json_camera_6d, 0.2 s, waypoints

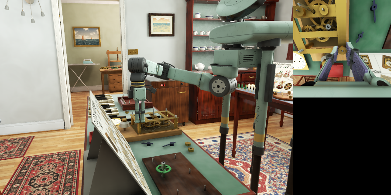R -36 95 999, 2 98 21, 26 20 -94, 23. Base. Camera 415, -2 -98 -22
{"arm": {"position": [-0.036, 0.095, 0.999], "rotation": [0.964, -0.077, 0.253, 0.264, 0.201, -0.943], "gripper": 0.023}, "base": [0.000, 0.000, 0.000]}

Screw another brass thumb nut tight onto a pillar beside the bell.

{"arm": {"position": [-0.036, 0.095, 0.999], "rotation": [0.998, -0.009, -0.059, -0.056, 0.215, -0.975], "gripper": 0.010}, "base": [0.000, 0.000, 0.000]}
